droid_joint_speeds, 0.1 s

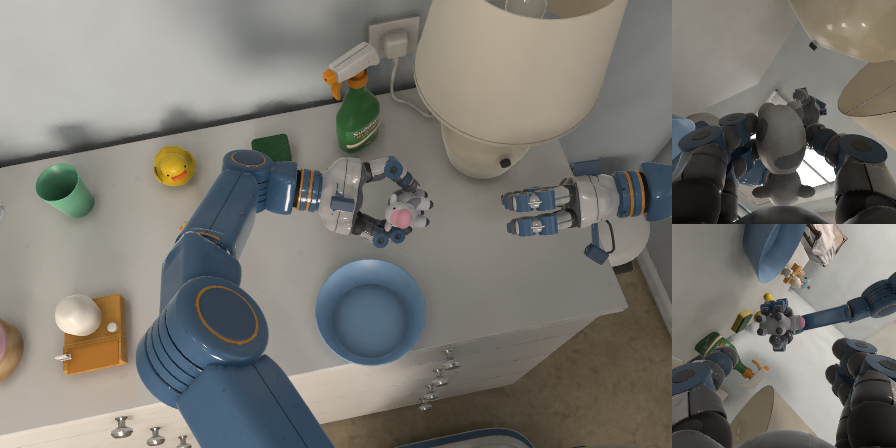R joints 63 71 62 108 0 34 -140, 477 -74 184, 18 96 -21, -54 27 80, 87, tips 0 -55 116, 15 54 118, -15 54 118. L joints 26 71 23 62 27 82 99, 534 76 147, -25 -94 -22, 63 -33 70, 39, tips 0 30 116, 15 -31 118, -15 -32 117. Torso joints 219. Camera 173 194 898, 42 -3 -91, -19 -98 -6

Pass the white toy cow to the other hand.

[0.04, 0.63, 0.07, -0.44, -0.06, 0.49, -0.41, 0.25, 0.000, 0.000, 0.000, 0.000, 0.000, 0.000, 0.000, 0.000, 0.000, 0.22, -0.03, 0.18, 0.71, 0.44, -0.47, -0.11, 0.79, 0.000, 0.000, 0.000, 0.000, 0.000, 0.000, 0.000, 0.000, 0.000, 0.000]
